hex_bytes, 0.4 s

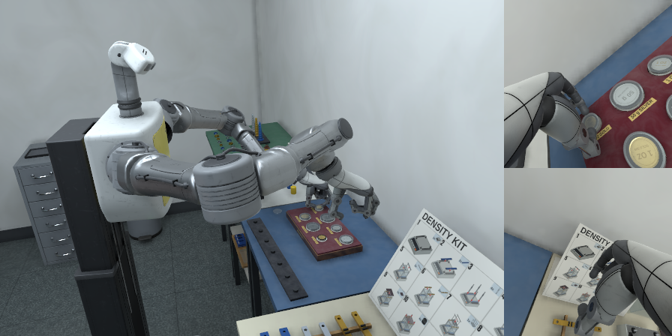R 221 558 920, 0 100 0, 100 0 -4, 30, tips 14 19 122, 16 83 123, 7 47 80, -11 43 71. L 208 806 1426, 6 100 0, -99 5 -11, 13, tips 16 -31 122, 18 -71 123, 7 -48 70, -11 -46 63. Base. Camera 851, -3 40 91, 100 6 0

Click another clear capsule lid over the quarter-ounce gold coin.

7FE7FC7FE800800800B508008008008008008008008008008008008007FA801828800800800FFF800800800800800800800800800800800800800800800
